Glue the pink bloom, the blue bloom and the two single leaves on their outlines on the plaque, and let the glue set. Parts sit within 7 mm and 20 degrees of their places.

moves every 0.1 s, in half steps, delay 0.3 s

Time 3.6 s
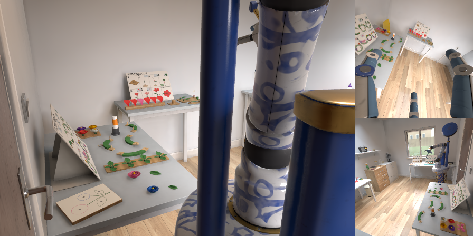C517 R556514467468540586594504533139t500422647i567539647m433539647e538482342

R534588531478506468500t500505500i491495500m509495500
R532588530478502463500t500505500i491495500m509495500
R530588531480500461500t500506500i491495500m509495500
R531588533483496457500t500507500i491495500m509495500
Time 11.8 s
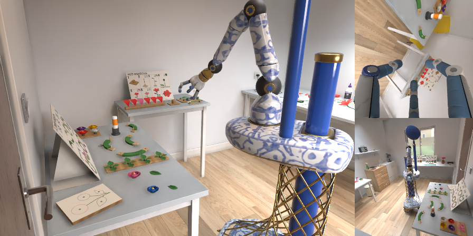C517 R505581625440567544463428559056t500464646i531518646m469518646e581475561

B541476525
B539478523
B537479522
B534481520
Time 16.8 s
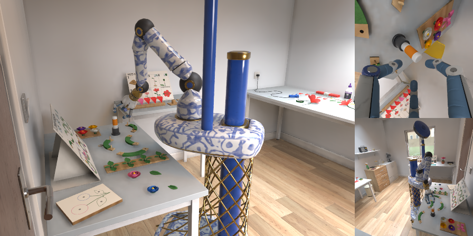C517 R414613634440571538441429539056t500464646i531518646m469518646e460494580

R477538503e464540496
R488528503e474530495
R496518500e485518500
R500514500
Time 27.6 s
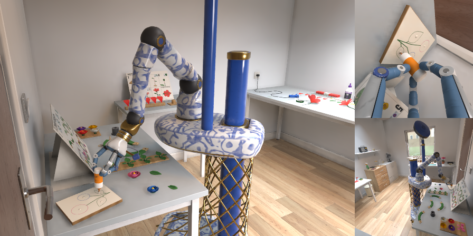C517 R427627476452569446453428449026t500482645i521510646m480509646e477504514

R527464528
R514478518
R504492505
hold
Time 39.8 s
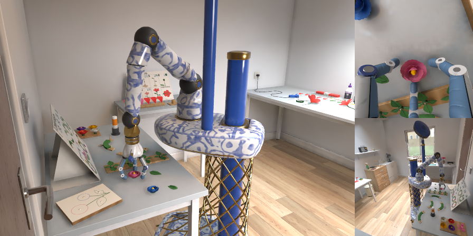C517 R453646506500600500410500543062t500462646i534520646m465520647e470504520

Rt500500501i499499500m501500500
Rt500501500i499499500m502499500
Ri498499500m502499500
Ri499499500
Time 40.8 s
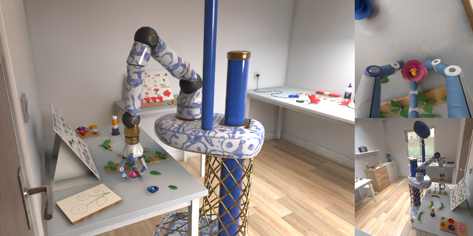C517 R453646506500600500410500543050t500467647i529517646m471516647e470504520

R501480502
R501470502
R500462500
R500456500
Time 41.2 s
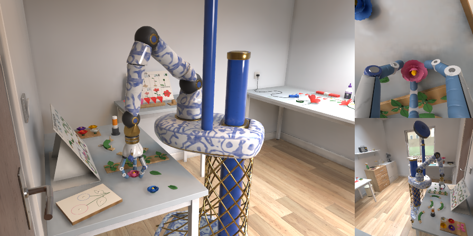C517 R453644506500600500410500543050t500467647i529517646m471516647e471502521

R500462500
R500474500
R500486500
hold
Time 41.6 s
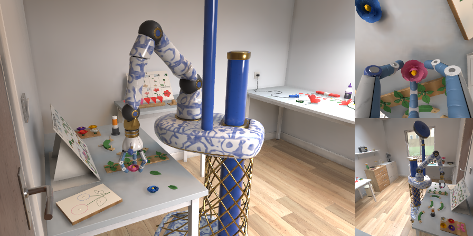C517 R453636506500600500410500543050t500467647i529517646m471516647e476496524

hold
hold
hold
hold
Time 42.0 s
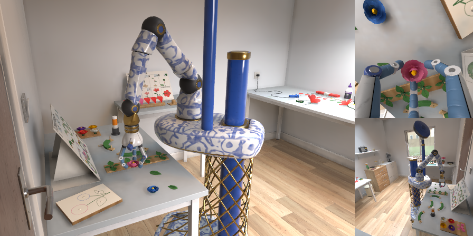C517 R453633506500600500410500543050t500467647i529517646m471516647e477495525

R489490485500498500500
R478478468
R467470446500496500500
R457464433500494500500
R452466425500494500500
R450472421498494501500
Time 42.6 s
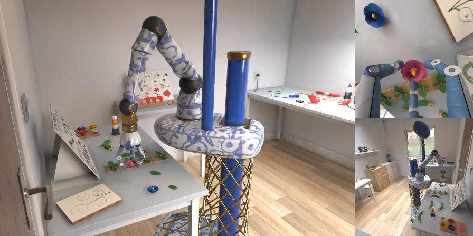C517 R449629499500600500409500542050t500467647i529517646m471516647e478494524

R447478418498492501500
R447486418500492500500
R447496418500492500500
R447504418498492501500
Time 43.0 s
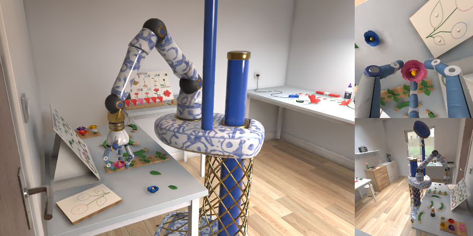C517 R439623484500600500407500538050t500467647i529517646m471516647e476499519

R447512418498492501500
R448518420498492501500
R450526421497494503500
R454532426497494503500
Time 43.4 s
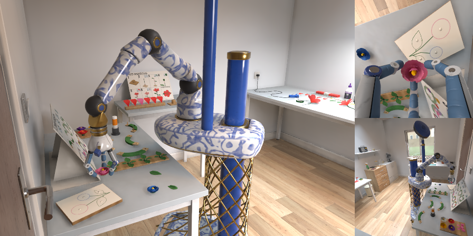C517 R426623463501600501405501531050t500467647i529517646m471516647e471513511

R463528442
R475522460498498501500
R487512479
hold
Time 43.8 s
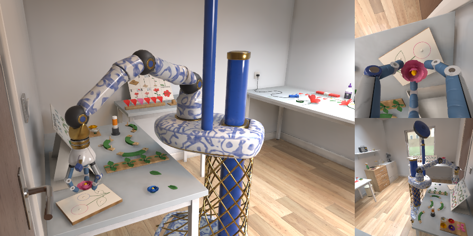C517 R417629449500600501404500527050t500467647i529517646m471516647e465533504

hold
hold
hold
R498520501
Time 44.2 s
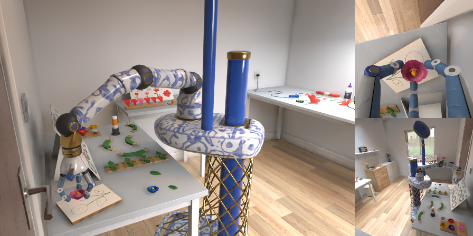C517 R415631445500600500404500527050t500467647i529517646m471516647e464539503

R499542503
R499548503
R500542500
R500532500
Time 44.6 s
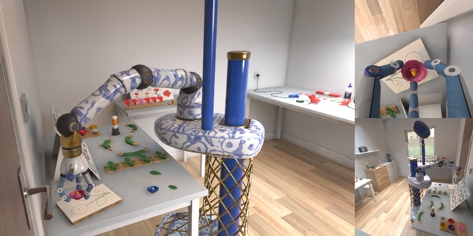C517 R415636445500600500404500527050t500467647i529517646m471516647e464542502

R500520500
R500508500
R500502500
hold
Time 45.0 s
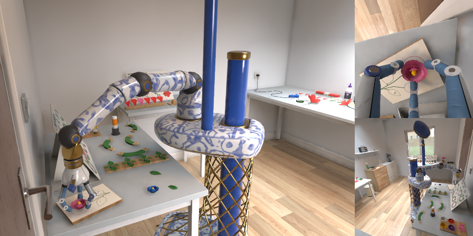C517 R415643445500600500404500527050t500467647i529517646m471516647e463547502

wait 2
Rt500494500i505503500m495503500
Ri506503500
Rt500495500
hold
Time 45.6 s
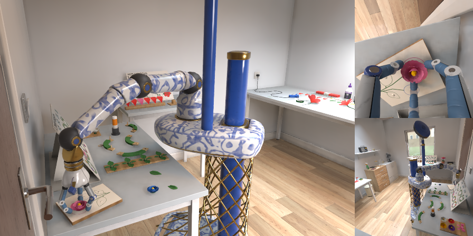C517 R415643445500600500404500527050t500467647i529517646m471516647e463547502

Rm499501500
hold
hold
hold
R500480500
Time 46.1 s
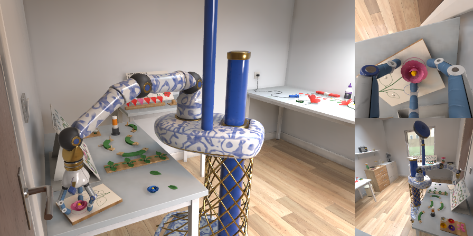C517 R415643445500600500404500527063t500461647i534520646m466520647e463547502

R503462501
R511460511
R519470520
R528484527
R533500532
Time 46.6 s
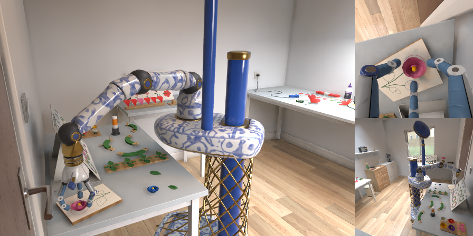C517 R416637447500600500404500527063t500461647i534520646m466520647e464540503

R524512522
R510518509
hold
hold
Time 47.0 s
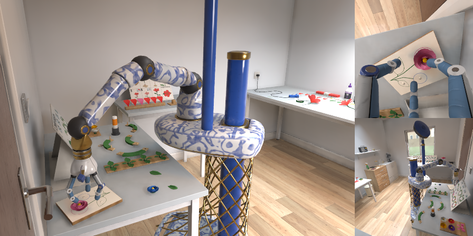C517 R422637452500600500404500527063t500461647i534520646m466520647e467530504

R501490502
R500482500
hold
R498496501
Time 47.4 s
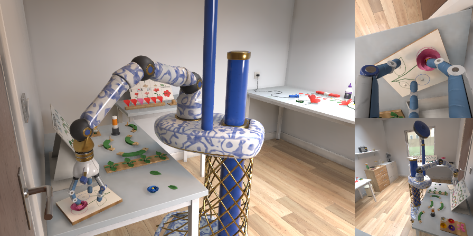C517 R422637452500600500404500527063t500461647i534520646m466520647e467530504

hold
hold
hold
R506480500t500502500i499499500m502499500
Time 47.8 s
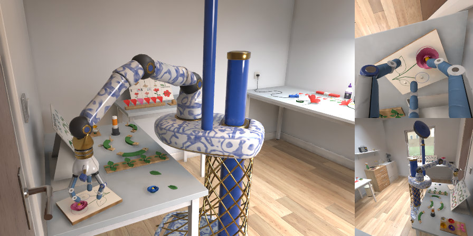C517 R421636452500600500404500527063t500461647i534520646m466520647e467529504

R516464498496498502500t500505499i494497499m506496499
R547470494490496508500t500501500i499500500m501499500
R579486493482496514500t500504499i495497499m505497499
R596494508478494515500t500499501i501500501m499501501
R596498528479492513500
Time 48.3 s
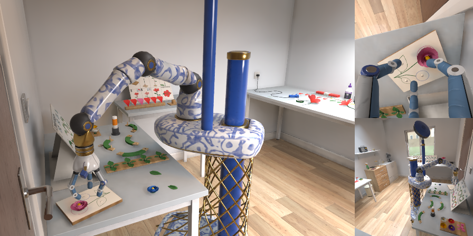C517 R424631452499600498403499526056t500464646i531518646m469518646e470521505

R591500543486490508500i502501501
R589500548495490504500m499501500
R588500550507488497500
R585500554515490489500
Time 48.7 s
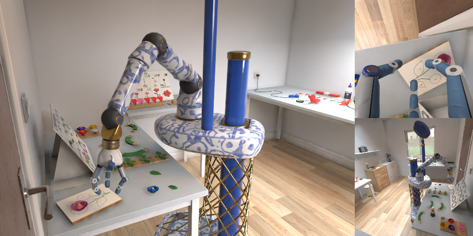C517 R446630456488598481403492521057t500463647i532518647m469518647e482505510

R578500554521492487500
R575500551524492486500
R560500540521494487500
R540500529516498491500
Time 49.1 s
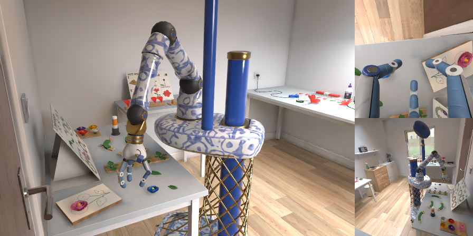C517 R463630466493599487401494514058t500463647i532518647m468519647e490498512

R521500515
hold
R501500502
hold
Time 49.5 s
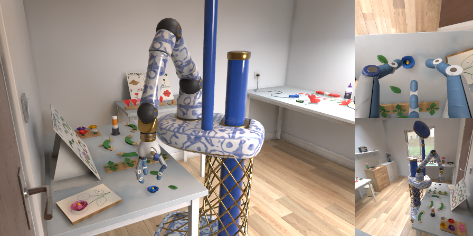C517 R474630474500600499400500510058t500463647i532518647m468519647e493497512

R500500500
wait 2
R502516506
R505534511
R505548513
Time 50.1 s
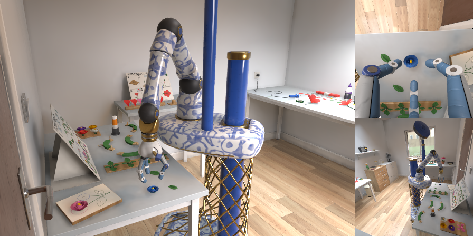C517 R475630475500600500401500510058t500463647i532518647m468519647e493497512

R507556512
R506546508
R502530504
R501520502
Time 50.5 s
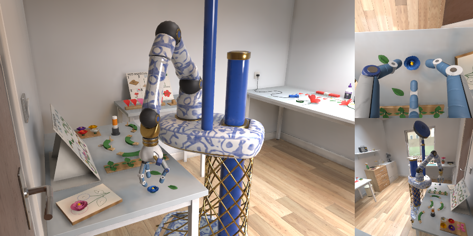C517 R476638477500600500401500510058t500463647i532518647m468519647e491503507

R501516502
R500508500
hold
hold
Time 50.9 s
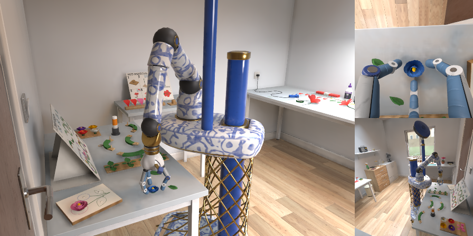C517 R476645478500600500401500510058t500463647i532518647m468519647e489506504

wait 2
Rt500506500i495498500m505497500
hold
Rt500506500i495497500m505497500
Rt500505500i496497500m504497500
Rt500503499i498499499m502498499
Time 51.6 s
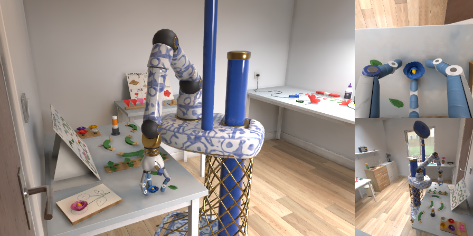C517 R476645478500600500401500510050t500467647i529517647m472517647e489507504

Rt500503499i498499499m502498499
Rt500501500i498499500m501499500
Rt500501500i499499500m502499500
hold
